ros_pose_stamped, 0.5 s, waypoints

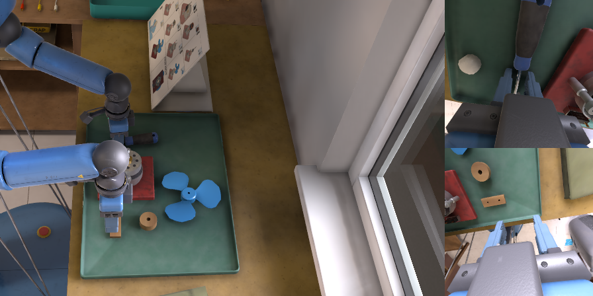R 331 -230 177, 0 0 -100, 0 -100 0, 50. L 342 126 22, 0 0 -100, 12 -99 0, 26. Base. Camera 353 -1001 1399, 16 62 -77, 99 -10 13
right_pose: {position: {x: 0.3306, y: -0.2300, z: 0.1767}, orientation: {x: 1.000, y: 0.002, z: -0.002, w: 0.001}}
right_gripper: {position: 0.0503}
left_pose: {position: {x: 0.3419, y: 0.1265, z: 0.0225}, orientation: {x: -0.998, y: -0.060, z: -0.001, w: 0.002}}
left_gripper: {position: 0.0257}
base: {forward: 0.0000, left: 0.0000, turn_left: 0.000}

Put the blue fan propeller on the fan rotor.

right_pose: {position: {x: 0.4640, y: -0.1207, z: 0.1172}, orientation: {x: 0.989, y: 0.149, z: -0.002, w: 0.002}}
right_gripper: {position: 0.0595}
left_pose: {position: {x: 0.3330, y: 0.2141, z: 0.1579}, orientation: {x: -1.000, y: -0.008, z: -0.001, w: 0.000}}
base: {forward: 0.0000, left: -0.0002, turn_left: 0.000}
